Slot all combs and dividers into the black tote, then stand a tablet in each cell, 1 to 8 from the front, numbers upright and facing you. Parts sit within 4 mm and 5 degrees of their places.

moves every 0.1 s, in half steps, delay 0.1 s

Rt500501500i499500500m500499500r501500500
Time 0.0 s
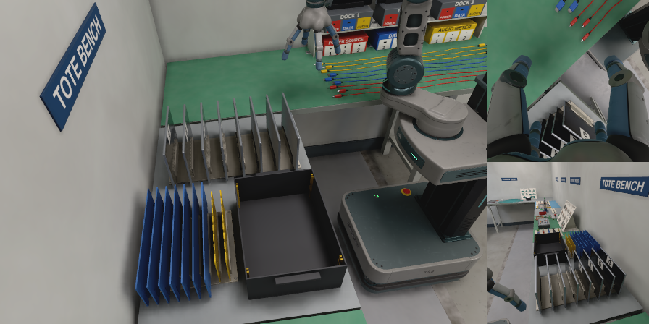C545 R551639522500600500514500401160t500407658i593500658m500593658r407500658e621583509

Rt500506500i500500499m500499499r500500499
Rt500528507m500484505
Rt500529506i499500499m500484505r501500499
Rt500529503i497500500m500483504r503500500
Rt500530500i495500501m500483503r505500501
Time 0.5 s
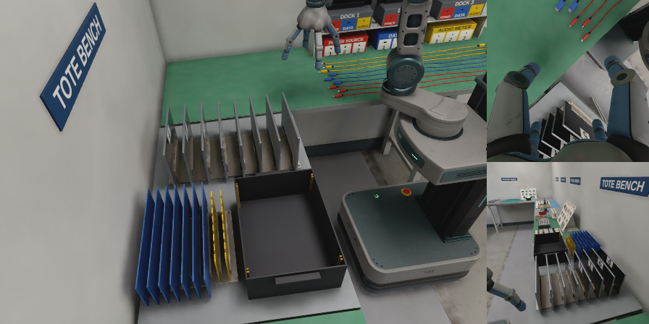C545 R552639522500600500514500401128t500433664i592500657m500580662r408500657e621583509

Rt500529497i494500501m500483502r506500501
Rt500528495i494500501m500483502r506500501
Rt500518495i494500501m500483501r506500501
Ri494500501m500483500r506500501
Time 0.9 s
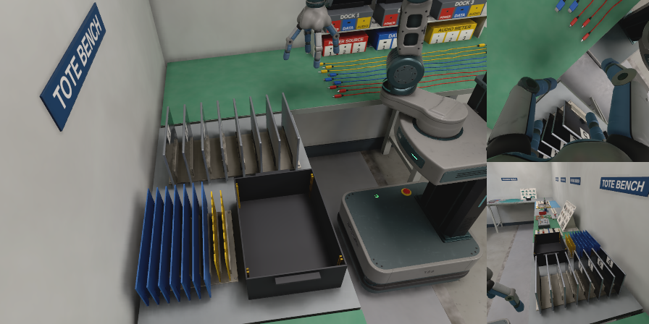C545 R552639522500600500514500401075t500468660i586500658m500561664r414500658e621583509

Ri495500500m500483499r505500500
Ri495500500m500483498r505500500
Ri495500500m500484498r505500500
Ri495500500m500484497r505500500
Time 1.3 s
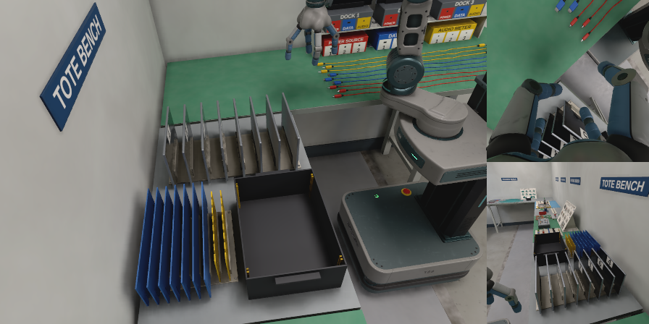C545 R552639522500600500514500401050t500473658i579500658m500542663r421500658e621583509

R500496500i495500500m500484496r505500500
R500484500i495500500m500484496r505500500e500484500
R500468500i495500500m500485495r505500500e500466500
R500452500i495500500m500485494r505500500e500456500
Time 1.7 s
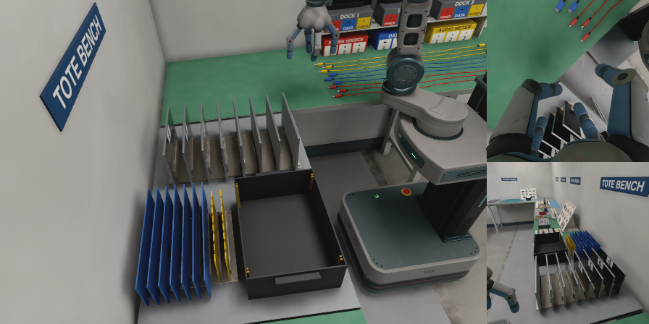C545 R551637522500600500514500401031t500473658i574500658m500523659r426500658e621580509

R500444500i495500499m500485493r505500499e500456497
R500448500m500486492e500458497
R501456498m500486492e498458499
R500458500m500487491e497458500
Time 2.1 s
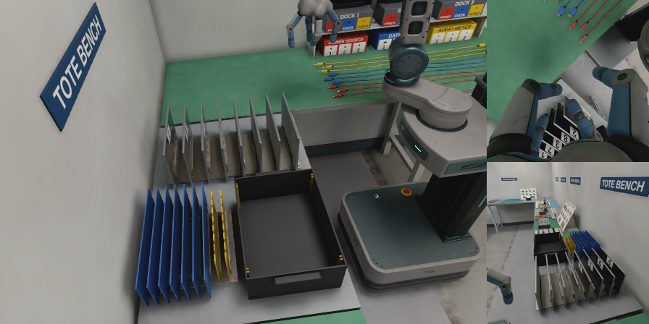C545 R552626522500600500514500401014t500473658i568500658m500506651r432500658e622571509

R500458500m500487491e497458500
R500458500m500488490e499458502
R500458500m500488489e499458502
R500464500m500489489e499458502
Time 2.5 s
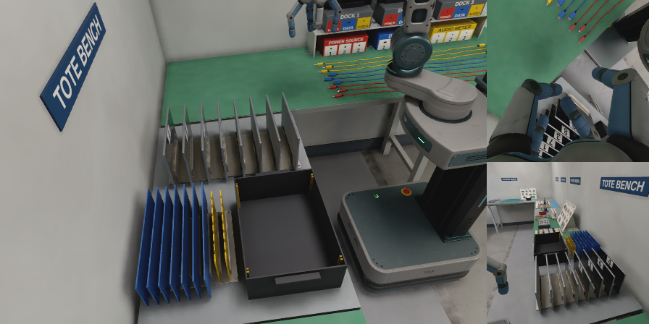C545 R552617522500600500514500401000t500473658i568500657m500492641r432500657e622562509

R500476500m500490489e499462502
R500490500m500493491e498478503
Rm500496493e498494503
Rm500498494
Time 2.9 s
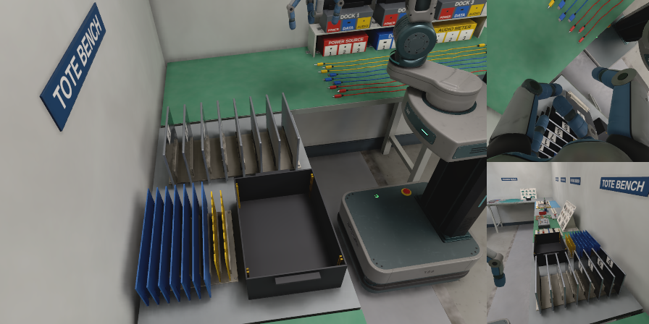C545 R551613522500600500514500401000t500473658i568500657m500481629r432500657e622557509

Rm500498494
Rm500498494
Rm500499494 B500500501
Rm500499495 B502500507
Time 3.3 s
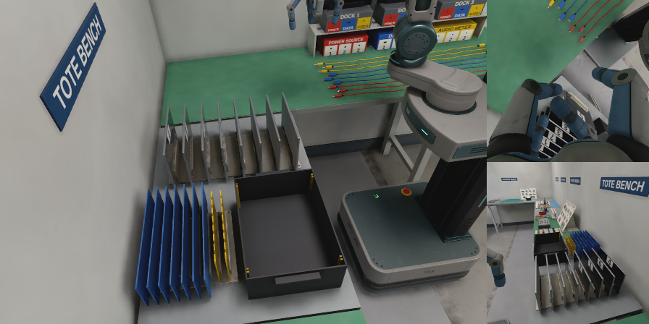C545 R551613522500600500514500401000t500473658i568500657m500478622r432500657e622557509

Rm500499495 B505500516
Rm500499495 B508500527
Rm500499495 B511500537
R500498497m500500495 B513501546
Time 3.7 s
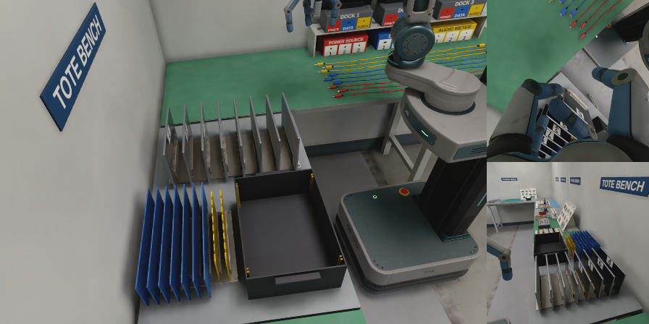C545 R547613515500600500519500402000t500473658i568500657m500477616r432500657e617557505

Rm500500495 B516501554
R500500497m500500496 B518501560
B520501566
B521501572
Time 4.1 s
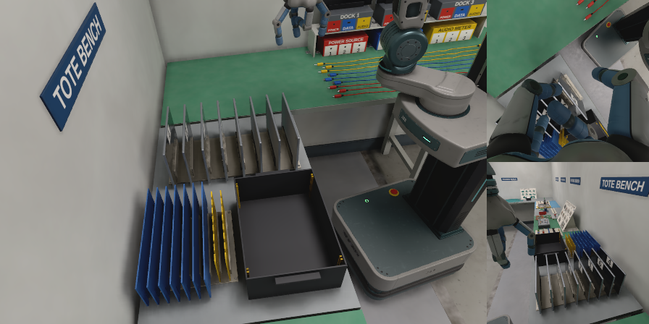C545 R536613492500600500536500407000t500473658i568500657m500477610r432500657e606557493

R500498497 B523502576
B524502579
B524502579
B524502578
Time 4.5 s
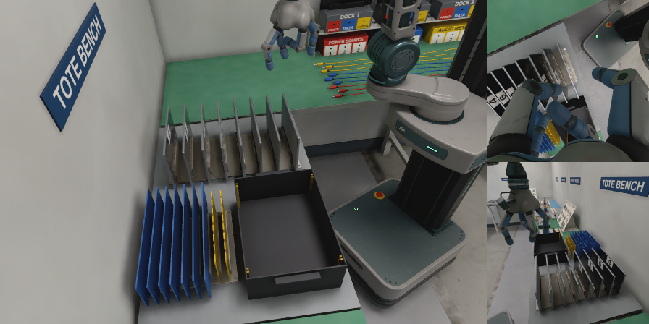C545 R527613457500600500556500417000t500473658i568500657m500477610r432500657e594557474

B523502578
B522502576
B522502572
R502500501 B521502566
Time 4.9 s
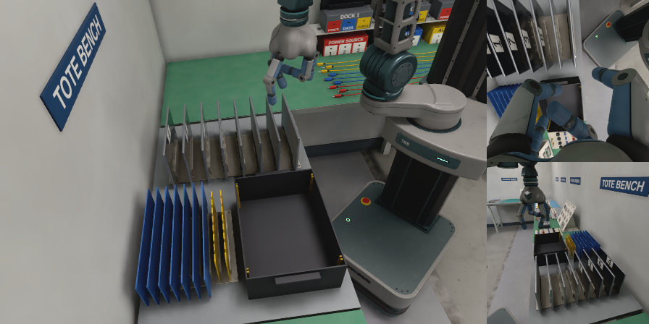C545 R526613421500600500574500433000t500473658i568500657m500477610r432500657e588557454

B518501560
B516501553
B514501546
R499500502 B511501538
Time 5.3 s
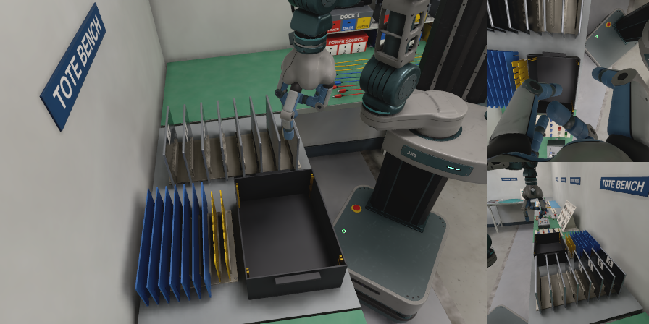C545 R532613395500600500585500447000t500473658i568500657m500477610r432500657e586557439

B508501528
B505501518
B503501508
R499500502 B507501502
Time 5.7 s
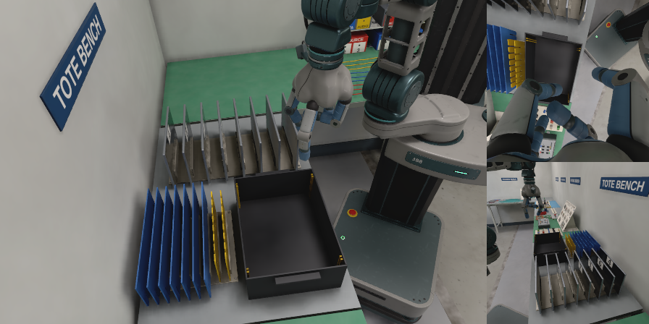C545 R535613384500600500589500454000t500473658i568500657m500477610r432500657e586557434

B519501500
B535501499
B547500497
B553500496
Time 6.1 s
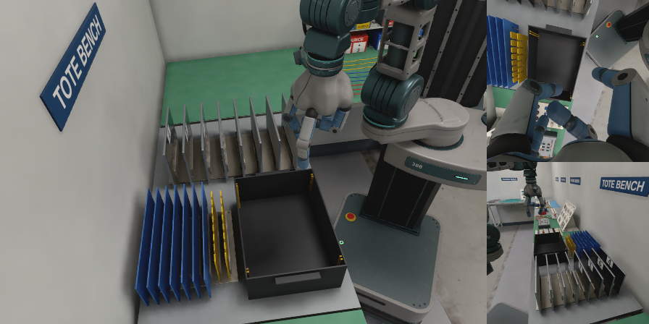C545 R531613374500600500589500455000t500473658i568500657m500477610r432500657e581557421

B553500497
B549500498
B539500498
B524500498
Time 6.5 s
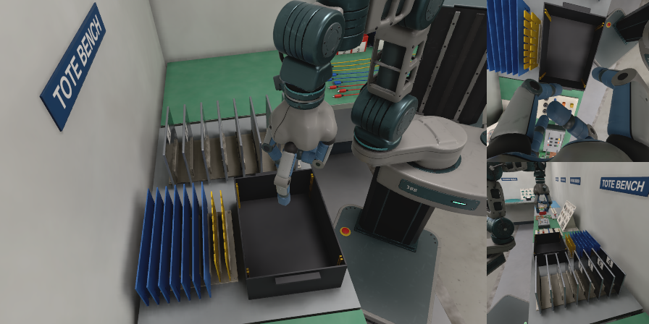C545 R520613354500600500589500455000t500473658i568500657m500477610r432500657e571557403

B509500497
B501500493
B500500488
B501500480
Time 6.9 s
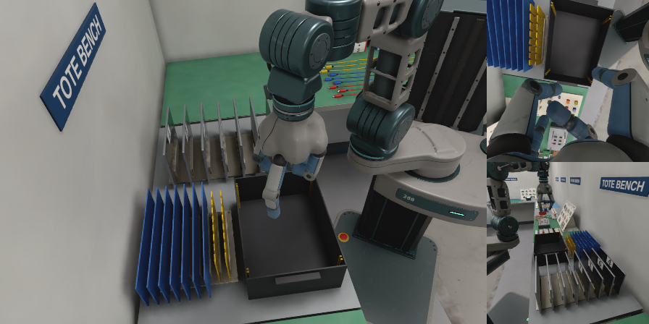C545 R517613353500600500588500453000t500473658i568500657m500477610r432500657e569557402

B502500471
R500500503 B503500462
B504500454
R497500500 B504500447
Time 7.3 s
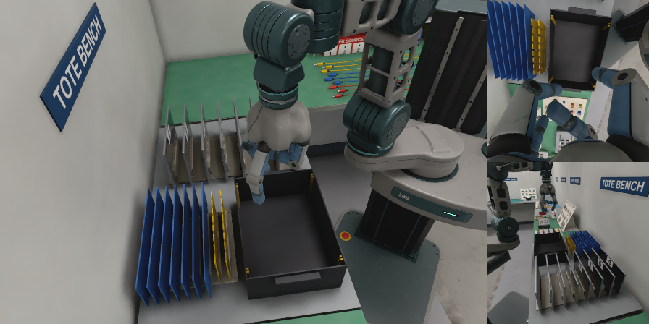C545 R511613362500600500583500445000t500473658i568500657m500477610r432500657e567557407

B505500441
B505500435
B506499429
R500500503 B506499425
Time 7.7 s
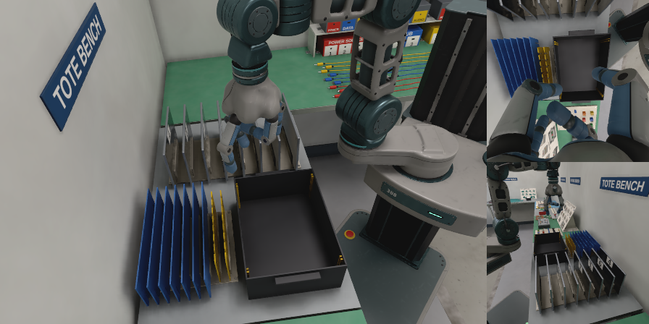C545 R500613382500600500572500430000t500473658i568500657m500477610r432500657e563557416

B506499422
B506499419
B507499417
B507499417
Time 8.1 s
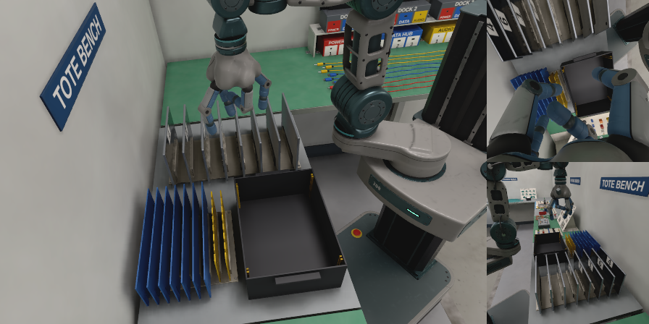C545 R492613410500600500553500415000t500473658i568500657m500477610r432500657e561557428

B507499417
B506499418
B506499420
B506499423
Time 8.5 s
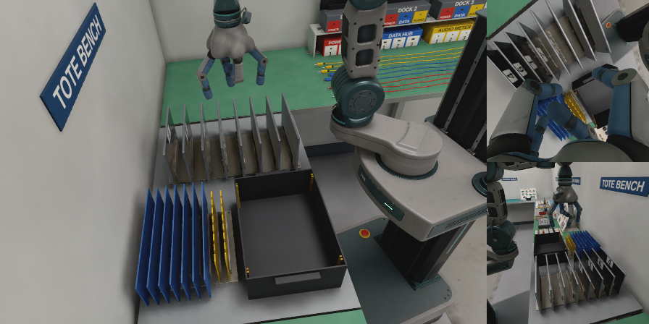C545 R491613441500600500531500405000t500473658i568500657m500477610r432500657e563557441

B506499426
B506499431
B505500437
B505500443
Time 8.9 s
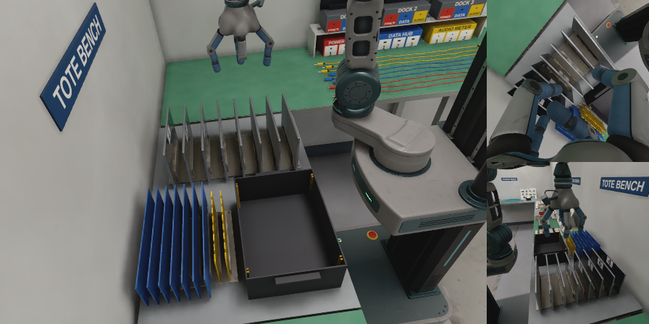C545 R496613467500600500509500400000t500473658i568500657m500477610r432500657e566557451

R500500497 B504500449
B503500456
B503500464
B503500471
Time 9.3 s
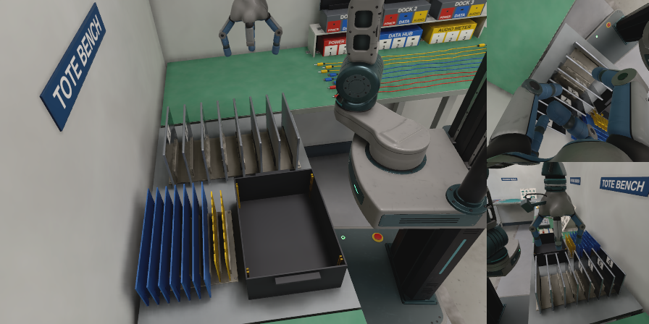C545 R503613483500600500494500400000t500473658i568500657m500477610r432500657e569557457

B502500479
B500500488
R500498497
hold
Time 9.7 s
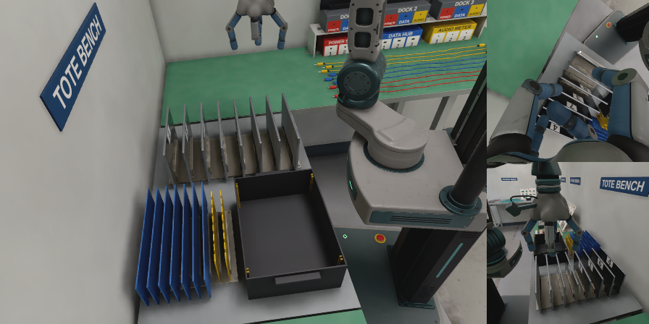C545 R506613489500600500489500401000t500473658i568500657m500477610r432500657e571557459

hold
hold
hold
hold
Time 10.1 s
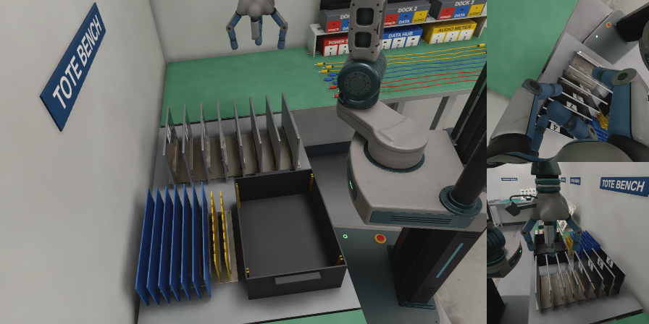C545 R506613489500600500489500401000t500473658i568500657m500477610r432500657e571557459

R493502495500502500500
R485508487500506500500
R470514474500512500500
R457522460500518500500
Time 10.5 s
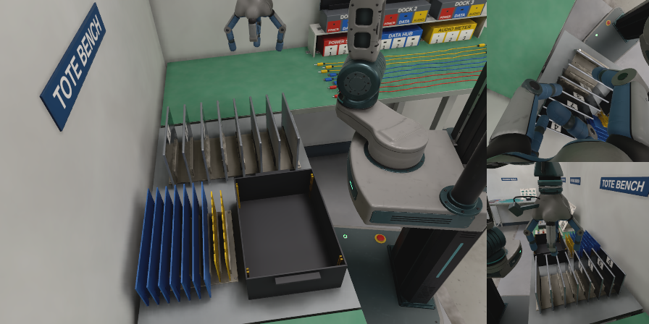C545 R502615486500600500485500401000t500473658i568500657m500477610r432500657e568557458

R445528446500524500500
R437534430500528500500
R430540416500532500500e452504485
R427548399499536502500e447506482
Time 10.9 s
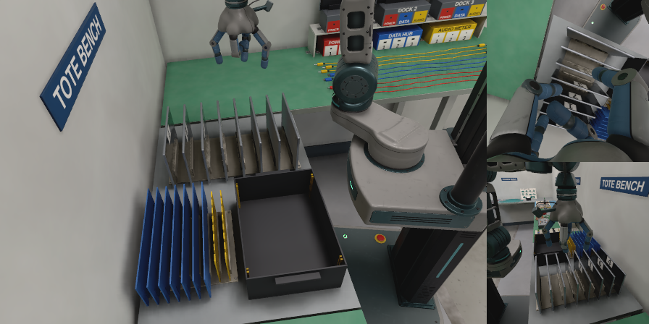C545 R489622472500600500465500406000t500473658i568500657m500477610r432500657e559557455

R429552386499540502500e442508471
R432556371499544502500e440508460
R439558358500546500500e439508452
R449562351500546500500e441510446
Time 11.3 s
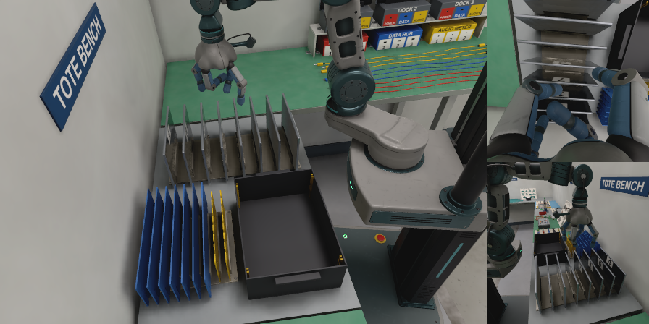C545 R475633445500600500438500422000t500473658i568500657m500477610r432500657e546559447

R462564346499548502500
R475564342499548502500
R488560344499546502500
R499560352499544502500
